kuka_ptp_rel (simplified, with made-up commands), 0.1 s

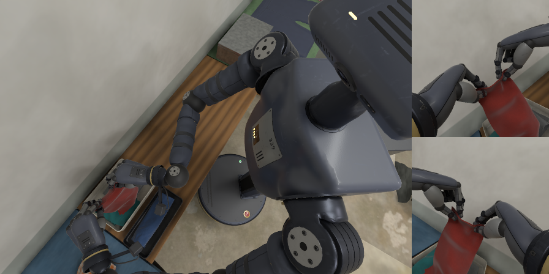R joints 41 7 -75 100 142 88 -88, 562 62 239, 70 10 -71, 70 -26 66, 0, tips 16 39 126, 25 50 125, 9 51 127, -10 43 56, -22 41 51. L joints 28 26 -15 85 96 -57 -55, 604 122 240, 24 -63 -74, -44 61 -66, 0, tips 16 -36 125, 24 -49 125, 8 -49 126, -10 -43 56, -22 -42 51. Torso joints 798. Base. Camera 305 160 876, -8 -37 -92, -100 5 7

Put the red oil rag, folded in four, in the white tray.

R: PTP_REL {A1 -0.01, A2 0.36, A3 0.38, A4 -0.85, A5 0.40, A6 -1.13, A7 0.54}
L: PTP_REL {A1 0.91, A2 -0.65, A3 -0.59, A4 -1.50, A5 -0.32, A6 -0.18, A7 -0.58}
